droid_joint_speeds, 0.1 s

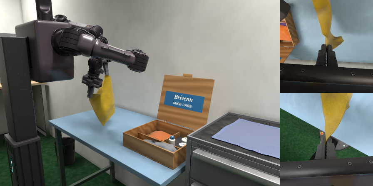R joints 70 30 -79 131 -84 -12 -22, 279 4 253, -6 29 -95, 47 -83 -29, 2. L joints 126 29 -117 110 -60 27 -16, 451 57 369, 1 -18 -98, 17 97 -18, 2. Torso joints 860. Base. Camera -363 -1035 523, 71 68 -21, 69 -72 0

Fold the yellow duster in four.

[0.52, -0.29, -0.25, -0.07, 0.01, 0.54, 0.69, 1.00, -0.06, 0.06, 0.01, 0.00, 0.03, -0.03, 0.15, 1.00, -0.016, 0.000, 0.000, 0.00]
